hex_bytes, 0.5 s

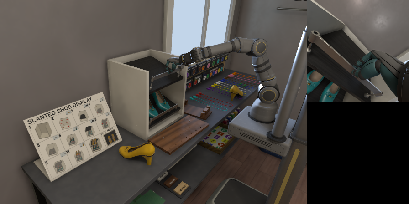R 90 398 1166, -29 91 29, -63 -41 66, 0, tips 13 32 104, 20 43 106, 6 45 105. Base. Camera 773, 1 45 89, 100 -2 0

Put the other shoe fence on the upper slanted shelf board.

8008008227F87ED7FFFF1800800800800800800800800800800800800
